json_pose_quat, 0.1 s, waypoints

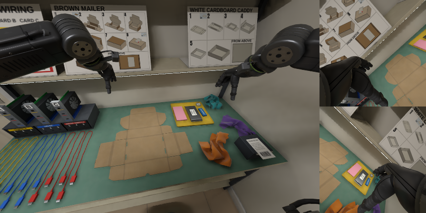R 467 -322 398, 0 0 -100, 100 0 0, 81, tips 13 -10 103, 18 89 104, 3 89 105, -11 90 102, -24 88 86. L 555 131 412, 0 0 -100, -100 0 0, 81, tips 13 10 103, 18 -89 104, 3 -90 105, -11 -90 102, -24 -88 86. Base. Head -8 40. Camera 140 -8 629, 75 -11 -65, -14 -99 0
{"right": {"position": [0.467, -0.322, 0.398], "rotation": [0.000, -0.707, -0.707, 0.002], "gripper": 0.081, "thumb": [0.013, -0.010, 0.103], "index": [0.018, 0.089, 0.104], "middle": [0.003, 0.089, 0.105], "ring": [-0.011, 0.090, 0.102], "little": [-0.024, 0.088, 0.086]}, "left": {"position": [0.555, 0.131, 0.412], "rotation": [0.002, 0.707, -0.707, 0.000], "gripper": 0.081, "thumb": [0.013, 0.010, 0.103], "index": [0.018, -0.089, 0.104], "middle": [0.003, -0.090, 0.105], "ring": [-0.011, -0.090, 0.102], "little": [-0.024, -0.088, 0.086]}, "base": [0.000, 0.000, 0.000], "head": [-0.144, 0.703]}

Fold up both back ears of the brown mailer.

{"right": {"position": [0.466, -0.324, 0.398], "rotation": [0.001, -0.707, -0.707, 0.000]}, "left": {"position": [0.555, 0.129, 0.412], "rotation": [0.000, 0.708, -0.707, -0.001]}, "base": [0.013, 0.018, 0.020]}
